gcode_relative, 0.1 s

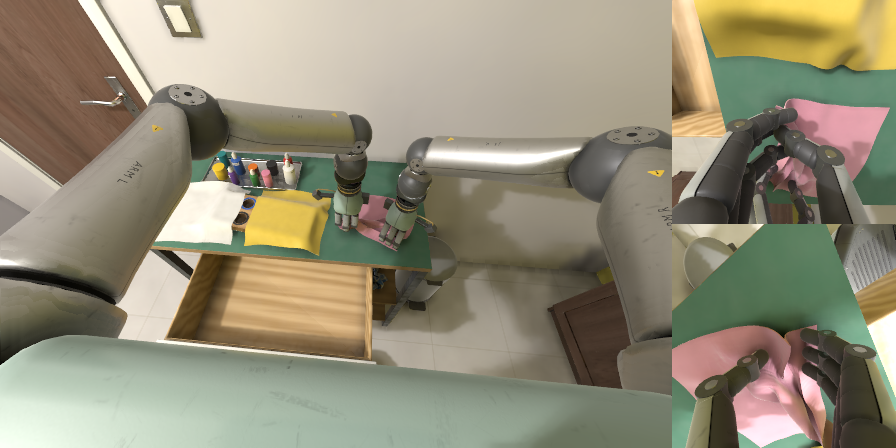R 552 -141 818, -1 1 -100, -86 50 1, 38, tips 0 -27 144, 23 27 146, 0 29 146, -23 28 146. L 557 10 862, -1 -1 -100, 100 -7 -1, 0, tips 0 -2 141, 23 5 141, 0 -16 149, -23 6 141. Base. Head 5 56. Camera 127 6 1490, 55 5 -83, 9 -100 0

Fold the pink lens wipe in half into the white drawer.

T1 G91 G1 X0.0 Y0.0 Z0.0 A0.0 B0.0 C0.0 S29.6
T1 M100 (thumb) 0.0 1.9 -0.5
T1 M100 (index) 0.0 -1.3 0.0
T1 M100 (middle) 0.0 -1.6 -0.4
T1 M100 (ring) 0.0 -2.2 -0.4
